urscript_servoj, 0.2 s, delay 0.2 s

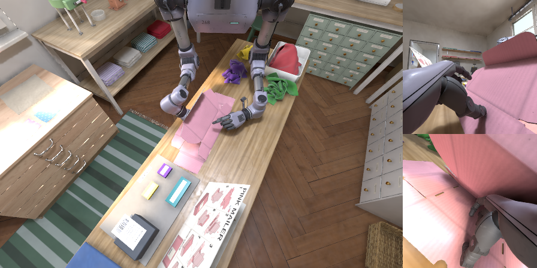R joints -7 -11 112 31 -100 -73, 336 -97 806, -6 9 -99, 18 98 8, 40, tips 11 6 110, 24 80 112, 5 44 75, -11 40 66, -27 38 59. L joints -18 0 106 91 -60 -57, 354 19 865, 11 -87 -49, -70 28 -66, 48, tips 24 -7 125, 25 -95 125, 5 -43 74, -11 -40 66, -27 -37 59. Torso joints 499. Base. Camera 887 -11 1669, -49 -6 -87, -8 100 -2
servoj([-0.1231, -0.1916, 1.9548, 0.5461, -1.7505, -1.2728]) # right
rq_move(148) # right
set_thumb([0.011, 0.006, 0.110]) # right
set_index([0.024, 0.080, 0.112]) # right
set_middle([0.005, 0.044, 0.075]) # right
set_ring([-0.011, 0.040, 0.066]) # right
set_little([-0.027, 0.038, 0.059]) # right
servoj([-0.3143, 0.0027, 1.8571, 1.5964, -1.0405, -0.9952]) # left
rq_move(128) # left
set_thumb([0.024, -0.007, 0.125]) # left
set_index([0.025, -0.095, 0.125]) # left
set_middle([0.005, -0.043, 0.074]) # left
set_ring([-0.011, -0.040, 0.066]) # left
set_little([-0.027, -0.037, 0.059]) # left
set_torso([0.499])
set_base([0.000, 0.000, 0.0000])

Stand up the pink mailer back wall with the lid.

servoj([-0.1416, -0.1599, 1.9266, 0.6120, -1.7082, -1.2844]) # right
rq_move(140) # right
set_thumb([0.012, 0.003, 0.110]) # right
set_index([0.024, 0.079, 0.112]) # right
set_little([-0.027, 0.038, 0.060]) # right
servoj([-0.3243, -0.0164, 1.8306, 1.6212, -1.0319, -1.0554]) # left
rq_move(68) # left
set_thumb([0.012, 0.017, 0.121]) # left
set_middle([0.005, -0.044, 0.074]) # left
set_little([-0.027, -0.038, 0.059]) # left
set_torso([0.496])
set_base([0.000, 0.000, -0.0001])
